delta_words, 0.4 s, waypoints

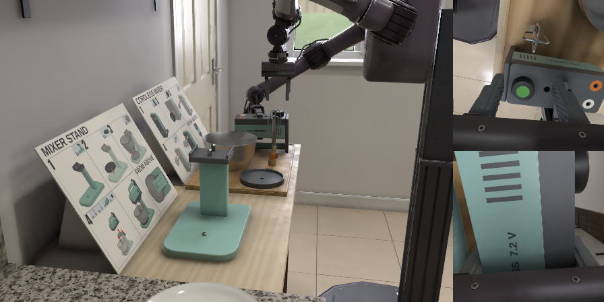R 119 428 1611, 3 0 -100, -3 -100 0, 70. L 174 313 1571, 1 100 0, -100 1 8, 56. Base. Camera 530, 0 31 95, 100 0 0

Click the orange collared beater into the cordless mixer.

R right 1 down 2 near 1 tipaway 0 close 10 L left 24 down 8 near 124 cw 6 B500500500
